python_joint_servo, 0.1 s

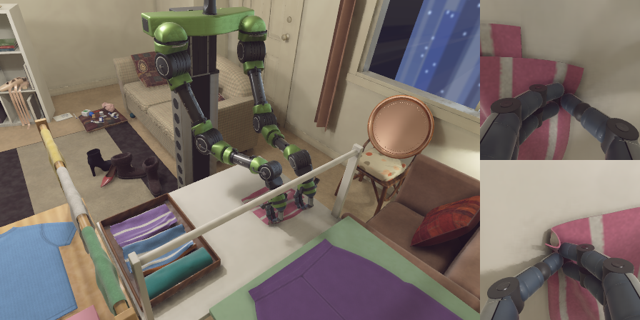R joints -14 30 68 -12 -62 -159, 695 -69 18, -2 0 -100, -100 8 2, 0, tips 0 -5 146, 12 8 147, -12 10 147. L joints -15 33 64 -12 -60 -163, 708 95 18, -2 0 -100, 100 1 -2, 0, tips 0 9 146, 12 -5 147, -12 -8 147. Torso joints 551. Base. Camera 1304 -770 1004, -63 50 -59, 60 80 5
right.servo_j([-0.246, 0.524, 1.194, -0.214, -1.075, -2.773])
right.gripper.move(0.000)
right.move_thumb(0.000, -0.005, 0.146)
right.move_index(0.012, 0.008, 0.147)
right.move_middle(-0.012, 0.010, 0.147)
left.servo_j([-0.257, 0.571, 1.124, -0.211, -1.047, -2.837])
left.gripper.move(0.000)
left.move_thumb(0.000, 0.009, 0.146)
left.move_index(0.012, -0.005, 0.147)
left.move_middle(-0.012, -0.008, 0.147)
torso.move(0.551)
base.move(0.000, 0.000, 0.000)

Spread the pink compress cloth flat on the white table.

right.servo_j([-0.246, 0.524, 1.188, -0.215, -1.070, -2.771])
right.move_thumb(0.000, -0.002, 0.146)
right.move_index(0.012, 0.003, 0.147)
right.move_middle(-0.012, 0.004, 0.147)
left.servo_j([-0.256, 0.573, 1.116, -0.211, -1.045, -2.837])
left.move_thumb(0.000, 0.004, 0.146)
left.move_index(0.012, 0.000, 0.147)
left.move_middle(-0.012, -0.002, 0.147)
